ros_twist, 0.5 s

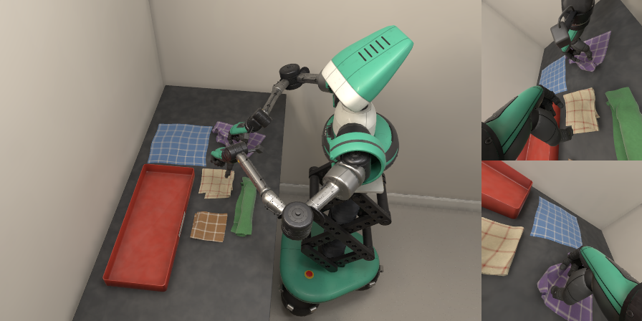R 472 -87 920, 0 0 -100, 93 -37 0, 23, tips 15 20 125, 15 74 126, 7 44 75, -10 40 66, -21 39 59. L 498 121 995, 13 9 -99, -47 88 2, 28, tips 15 -17 124, 15 -77 126, 7 -43 74, -10 -40 66, -21 -39 60. Base. Camera 297 1192 2229, 9 -67 -74, -99 -12 0

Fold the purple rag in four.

right_twist: {linear: {x: -0.009, y: -0.017, z: 0.016}, angular: {x: 0.00, y: 0.01, z: 0.70}}
right_gripper: {position: 0.025}
right_thumb: {thumb_x: 0.000, thumb_y: -0.002, thumb_z: 0.000}
right_index: {index_x: 0.000, index_y: 0.000, index_z: 0.000}
right_middle: {middle_x: 0.000, middle_y: 0.000, middle_z: 0.000}
right_ring: {ring_x: 0.000, ring_y: 0.000, ring_z: 0.000}
right_little: {little_x: 0.000, little_y: 0.000, little_z: 0.000}
left_twist: {linear: {x: 0.037, y: -0.055, z: -0.007}, angular: {x: 0.04, y: -0.08, z: -0.19}}
left_gripper: {position: 0.028}
left_thumb: {thumb_x: 0.000, thumb_y: 0.000, thumb_z: 0.000}
left_index: {index_x: 0.000, index_y: 0.000, index_z: 0.000}
left_middle: {middle_x: 0.000, middle_y: 0.000, middle_z: 0.000}
left_ring: {ring_x: 0.000, ring_y: 0.000, ring_z: 0.000}
left_little: {little_x: 0.000, little_y: 0.000, little_z: 0.000}
cmd_vel: {linear: {x: 0.000, y: 0.000}, angular: {z: 0.000}}
